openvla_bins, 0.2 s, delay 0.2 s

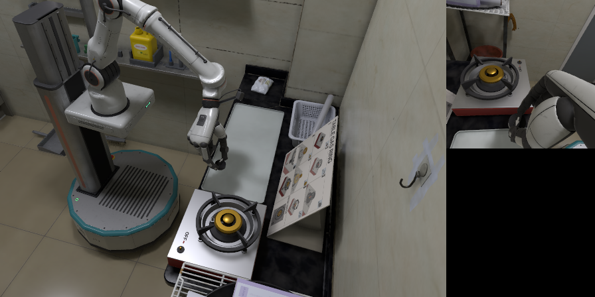R -11 42 1208, 35 77 54, -61 62 -49, 15, tips 22 43 175, 21 95 178, 9 64 89, -14 61 80, -31 59 72. Camera 1060, 3 -70 -71

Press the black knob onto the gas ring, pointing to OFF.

114 146 99 128 121 120 1 128 128 128 128 128 128 128 128 128 128 128 128 128 128 128
